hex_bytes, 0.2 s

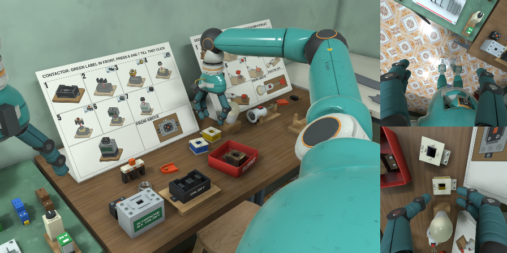R 62 485 944, 1 100 0, -71 0 70, 50, tips 0 -34 146, 12 33 147, -12 33 147. L -221 280 332, 0 100 0, 47 0 89, 126, tips 0 75 145, 12 -74 147, -12 -74 147. Base. Camera 557, -1 48 88, 100 1 0

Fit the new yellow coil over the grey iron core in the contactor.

7FD7FC8048017FF82299E800800800800800800800800800800800800800800800000800800800800800800800800800800800800
